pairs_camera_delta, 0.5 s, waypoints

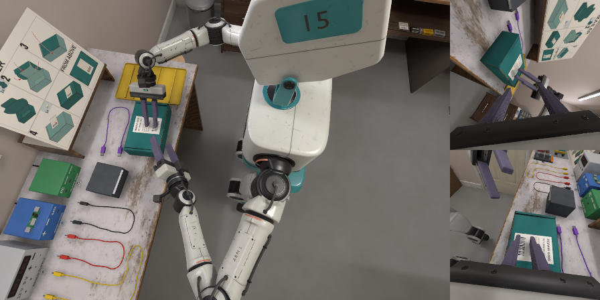R -312 -111 975, -7 85 51, -100 -10 1, 26. L -239 -22 867, -43 -72 55, -48 -33 -81, 74. Base. Camera 1792, 2 -33 -94

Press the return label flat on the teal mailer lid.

R: position x=+0 y=+2 z=+8 rotation rx=-0.2 ry=+0.2 rz=-0.4 | L: position x=+5 y=+13 z=-19 rotation rx=-0.1 ry=+0.3 rz=+0.1 grip=+7 | base forward=+0 left=+0 turn_left=+0.0
